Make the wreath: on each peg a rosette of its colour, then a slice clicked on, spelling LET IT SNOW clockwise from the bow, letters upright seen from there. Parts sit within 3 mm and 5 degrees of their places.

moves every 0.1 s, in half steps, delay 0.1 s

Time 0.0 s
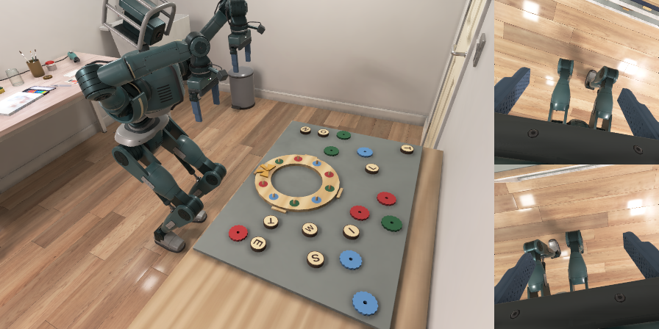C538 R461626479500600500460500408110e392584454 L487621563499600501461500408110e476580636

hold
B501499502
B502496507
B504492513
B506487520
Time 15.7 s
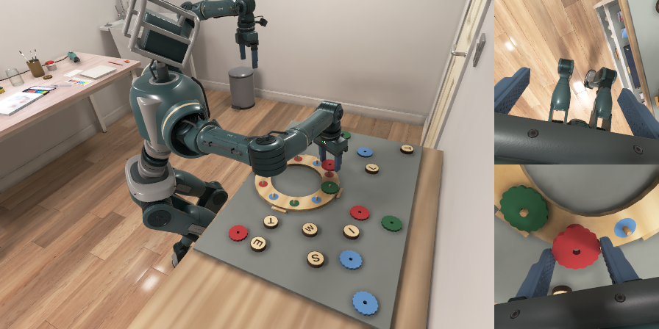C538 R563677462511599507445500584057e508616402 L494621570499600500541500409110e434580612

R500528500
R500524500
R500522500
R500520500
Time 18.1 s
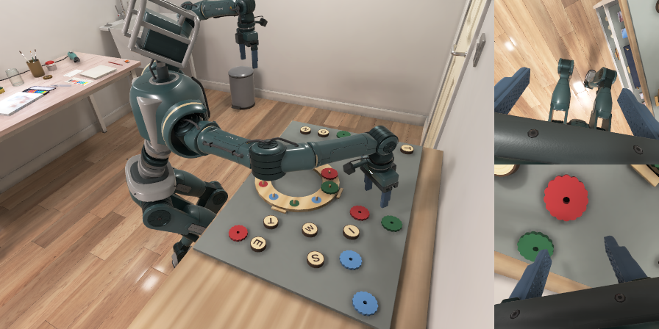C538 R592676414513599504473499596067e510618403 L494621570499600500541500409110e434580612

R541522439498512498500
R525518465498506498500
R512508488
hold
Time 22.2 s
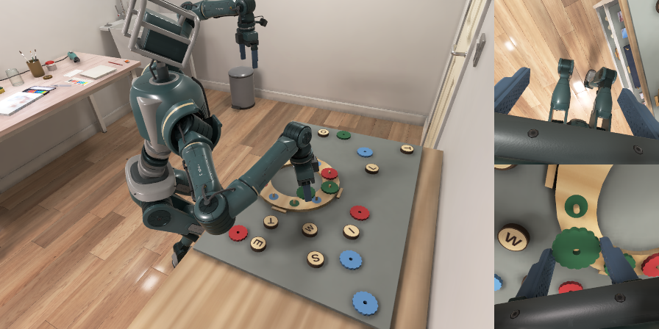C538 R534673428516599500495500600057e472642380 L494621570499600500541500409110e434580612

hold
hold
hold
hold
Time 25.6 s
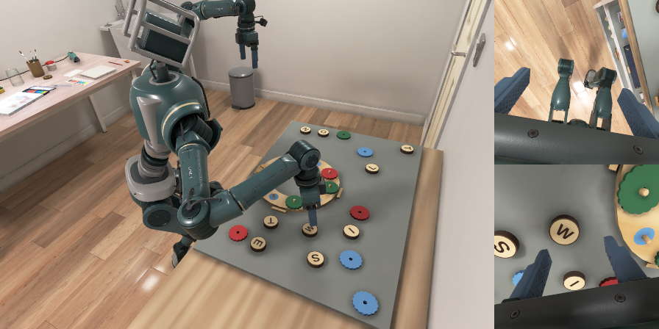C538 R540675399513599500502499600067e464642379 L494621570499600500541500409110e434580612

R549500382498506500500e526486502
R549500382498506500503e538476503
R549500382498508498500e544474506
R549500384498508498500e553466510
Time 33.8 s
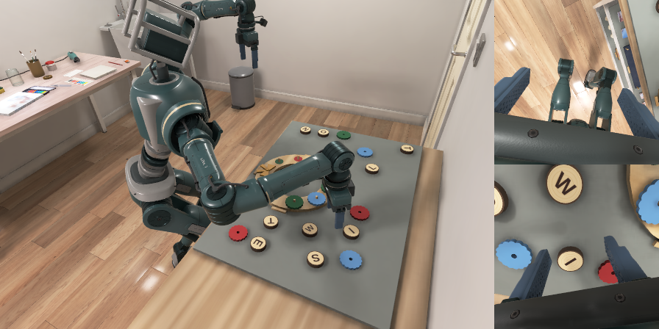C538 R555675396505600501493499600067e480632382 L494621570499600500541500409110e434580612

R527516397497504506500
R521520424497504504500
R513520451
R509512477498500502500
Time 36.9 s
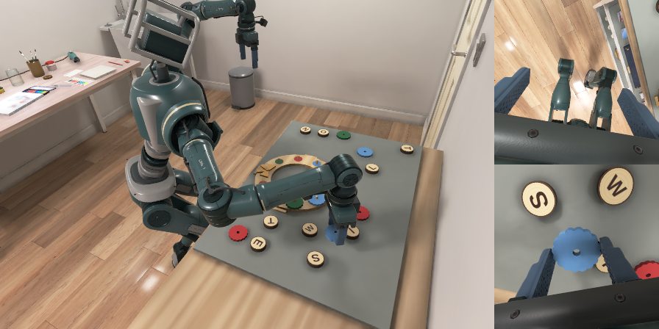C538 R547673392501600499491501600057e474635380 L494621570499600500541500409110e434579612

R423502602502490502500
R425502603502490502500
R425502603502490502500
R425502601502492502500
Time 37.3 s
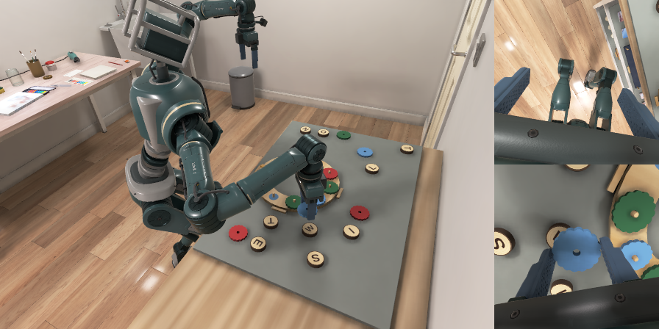C538 R531673414501600499484501599057e468638379 L494621570499600500541500409110e434580612

R426502599502492502500
R430502593502492502500
R448502569502492502500
R468502544
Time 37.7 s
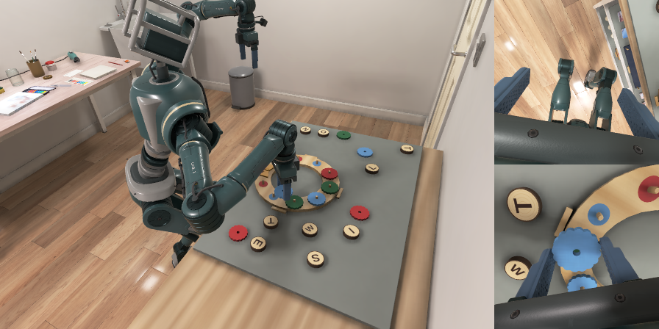C538 R517673432501600499478501598057e468636379 L494621570499600500541500409110e434580612

R485502522
hold
R500500502
hold
hold
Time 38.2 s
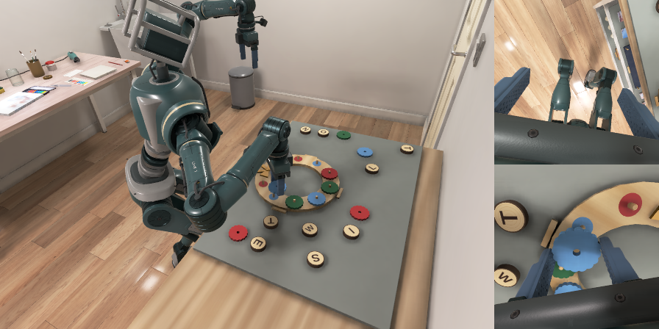C538 R515673435500600500478500597057e469636379 L494621570499600500541500409110e434580612

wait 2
R491506507
R482510512
R484516510e494508499
R491520507500498500500e496506499
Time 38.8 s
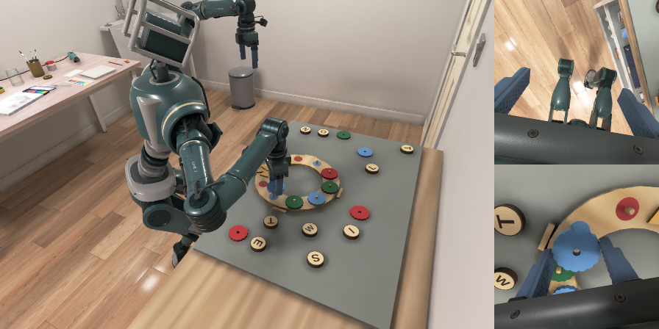C538 R513675437500600500477500597057e468636379 L494621570499600500541500409110e434579612

R495524503e494504499
R498526502500500500500
R500526500
R500524500
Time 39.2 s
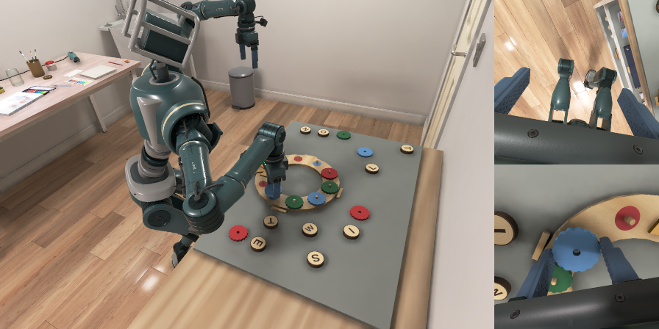C538 R512680438500600500477500597057e467637378 L494621570499600500541500409110e434580612

R500522498
R500520500
R500512500
hold
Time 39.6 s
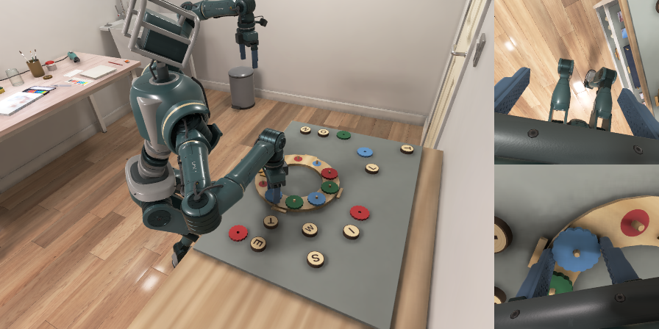C538 R512685437500600500477500597057e467636378 L494621570499600500541500409110e434580612

hold
R500500500500500500510
R500500500500500500507
hold
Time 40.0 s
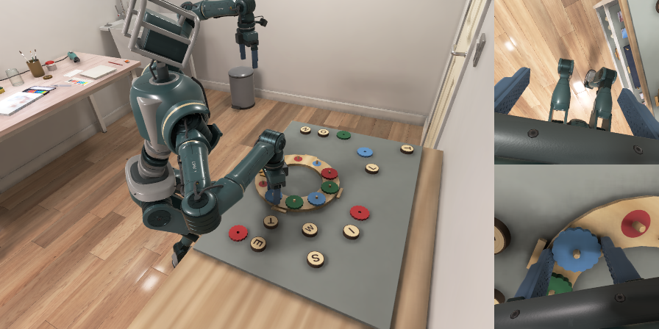C538 R512685437500600500477500597064e467636378 L494621570499600500541500409110e434580612

hold
R500488500
R500468500
R505456491500496500500
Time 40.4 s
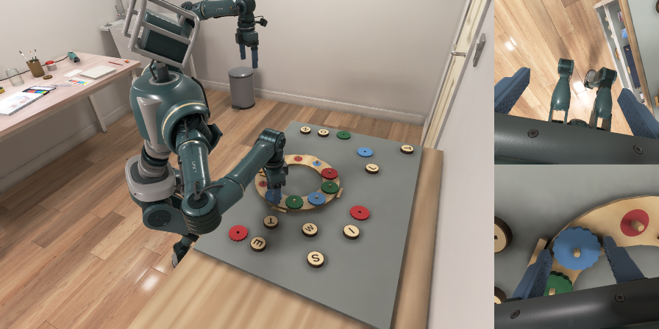C538 R512682437500600500477500597064e467636378 L494621570499600500541500409110e434580612

R512454473500490500500
R522466446500478500497
R536484416500464500500e459500492
R546496391500456500497e453486491
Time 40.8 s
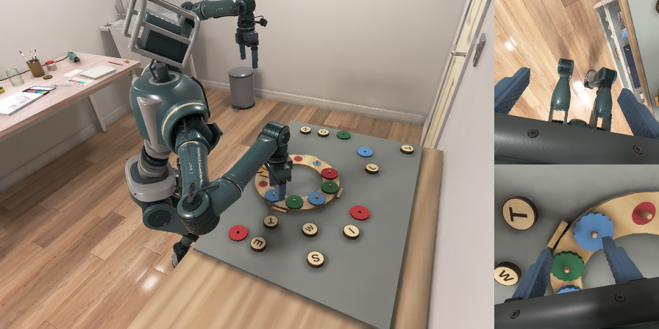C538 R517674426500600501461500592061e462637378 L494621570499600500541500409110e434580612

R549500380500452500500e464478495
R552500376498450500500
R552500376498450498500
R552506376498450498497
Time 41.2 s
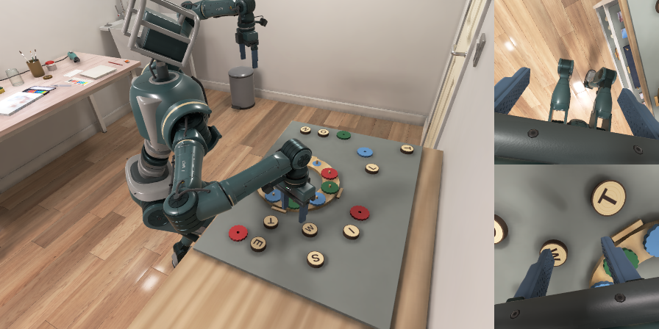C538 R527674400500600501431499573060e457633377 L494621570499600500541500409110e434579612

R549512382498452498500e518496501
R542518403498460498500e526498502
R530522431498472500500e518500503
R518518460498484500500
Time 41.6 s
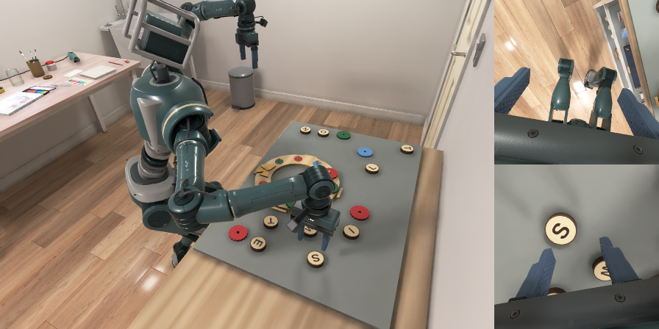C538 R535678379499600501413499550057e461633377 L494621570499600500541500409110e434580612

R508510485
hold
hold
hold
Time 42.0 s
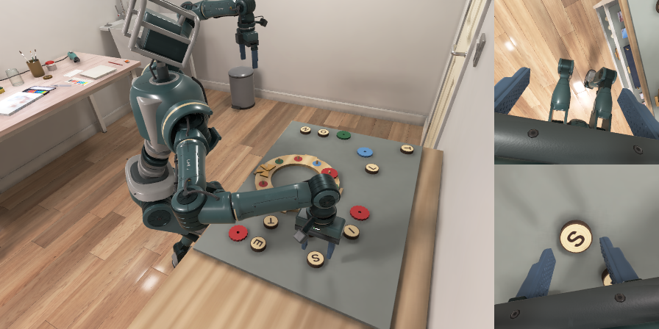C538 R536679377500600500412500547057e462632377 L494621570499600500541500409110e434580612

R498512498
R497526495
R498534498
R500532500
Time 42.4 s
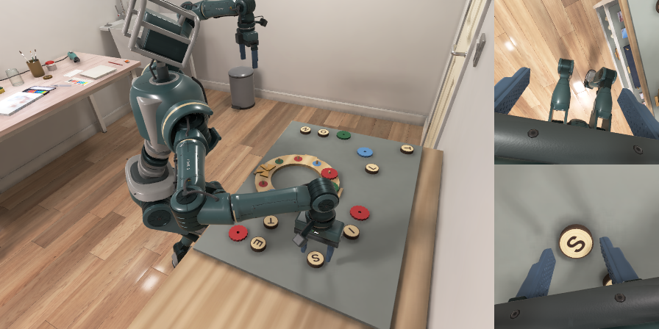C538 R536684376500600500412500547057e461632377 L494621570499600500541500409110e434580612

R500524500
R500516500
hold
R500502500
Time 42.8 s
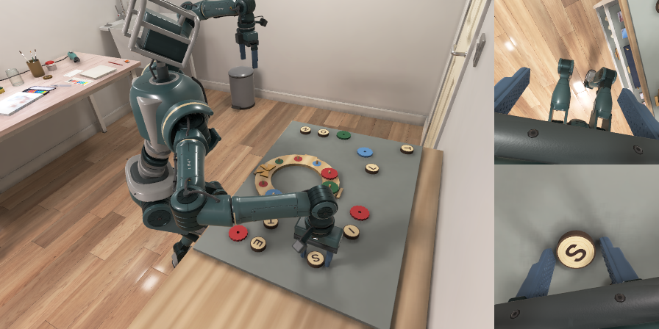C538 R536687376500600500412500547057e461632377 L494621570499600500541500409110e434580612

hold
R500500500500498500480
hold
hold
hold
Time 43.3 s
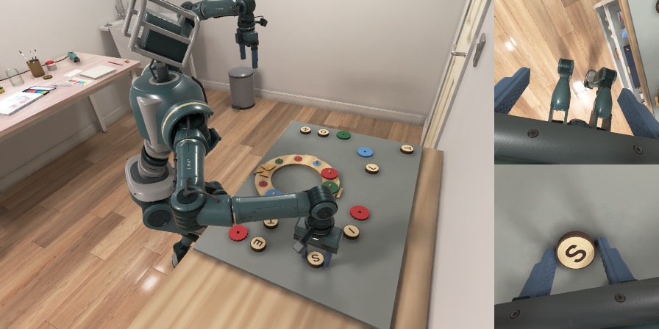C538 R536687376500600500412500547046e461632377 L494621570499600500541500409110e434580612

hold
hold
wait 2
R500478500
R502456502
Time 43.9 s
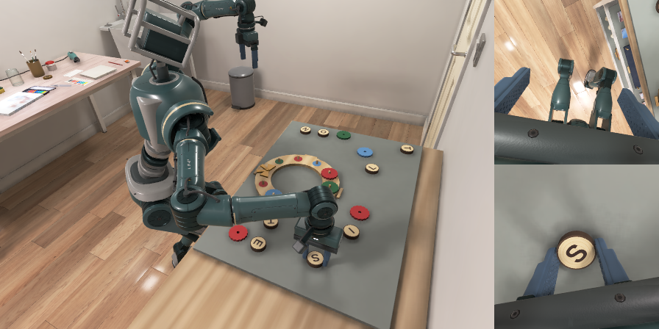C538 R536686376500600500412500547045e461632377 L494621570499600500541500409110e434580612

R502446516500492500500e506502501
R505446535500484500500e512504502
R511454564500470500500e522500503
R515470591500456500500e530494504
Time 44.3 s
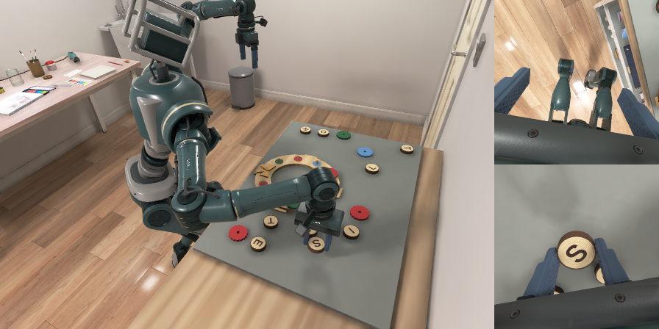C538 R537675384500600500406500535045e464632377 L494621570499600500541500409110e434580612

R519486606500448500500e541496508
R519496610500446502500
R521500612502446500500
R520500614502446500500
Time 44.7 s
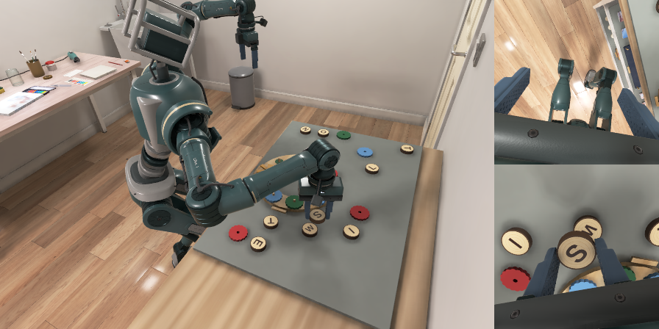C538 R542673408500600500400500496045e474631380 L494621570499600500541500409110e434580612

R519500610500448500500
R518500602500452500500
R514500575502464500500
R507500548502476500500
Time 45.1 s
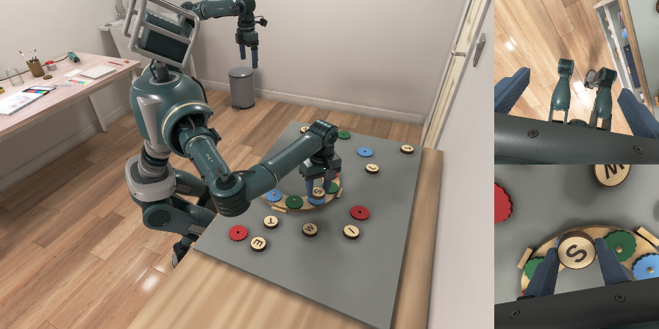C538 R546673429500600500407500462045e487628384 L494621570499600500541500409110e434580612

R503500523
hold
hold
R500500498500500500500
hold
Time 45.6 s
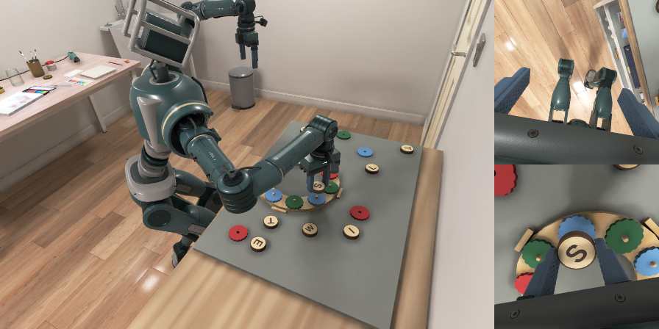C538 R546673431500600500409500458045e488628385 L494621570499600500541500409110e434580612

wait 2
R500516500
R500530500
R498532498
R500528498
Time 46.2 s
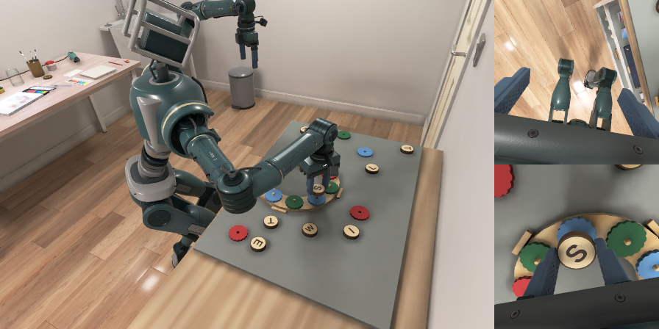C538 R546677431500600500409500458045e488628385 L494621570499600500541500409110e434580612

R500526500
R500524500
R500522500
R500518500
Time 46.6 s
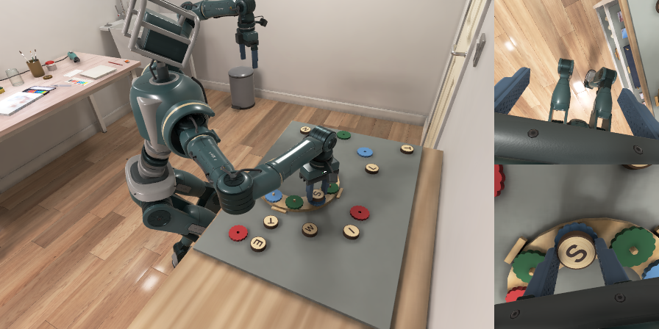C538 R546682431500600500409500458045e487629385 L494621570499600500541500409110e434580612

R500514500
R500512500
R500502500
R500494500
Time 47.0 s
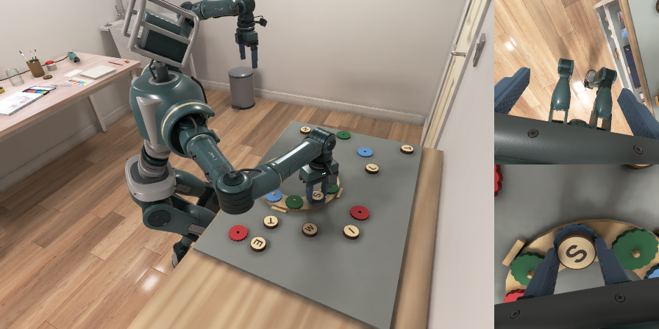C538 R546683431500600500410500457045e487629385 L494621570499600500541500409110e434580612

R500492500
R500492500
hold
hold
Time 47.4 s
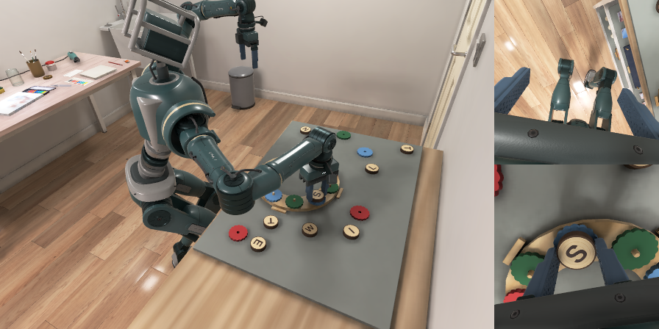C538 R546682431500600500410500457045e487629385 L494621570499600500541500409110e434580612

R500500500
R500504500500500500510
R500504500500500500509
hold
hold
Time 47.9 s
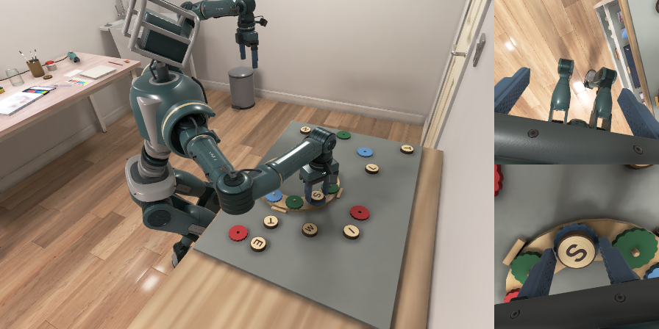C538 R546682431500600500410500457054e487629385 L494621570499600500541500409110e434580612

R500498500
R500480500
R503460496
R510462483
R521476463500502500503
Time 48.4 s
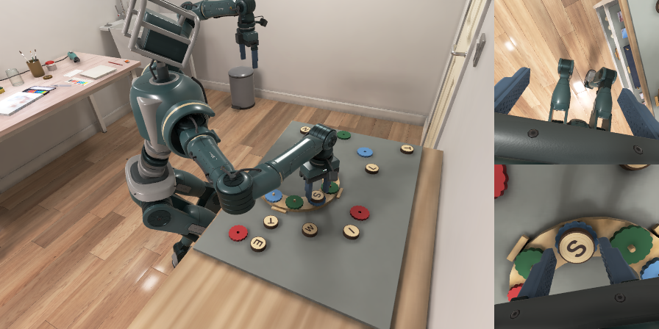C538 R547677431500600500409500457054e488628385 L494621570499600500541500409110e434580612

R542490431500504500500
R560498403500504500500
R566508390500504500500
R563516394500506500500
